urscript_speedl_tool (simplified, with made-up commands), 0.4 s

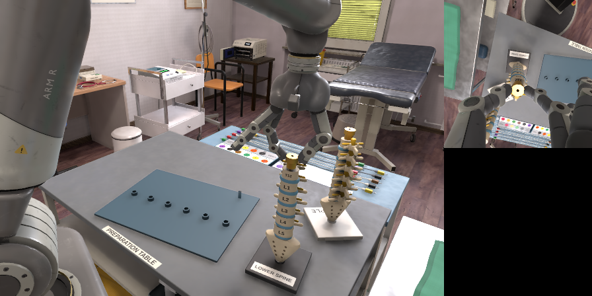R 155 299 604, 0 100 0, -92 0 39, 22, tips 0 -24 176, 30 118 163, 0 21 178, -30 114 166. Base. Camera 1405, 0 43 90, 100 -1 0

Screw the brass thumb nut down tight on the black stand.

speedl(in_tool([0.000, 0.000, -0.001, 0.00, 0.00, 1.84]), a=5)
rq_move(243)
set_thumb([0.000, 0.000, 0.000])
set_index([0.000, -0.024, 0.016])
set_middle([0.000, -0.003, 0.000])
set_ring([0.000, -0.020, 0.014])
set_base([0.000, 0.000, 0.000])
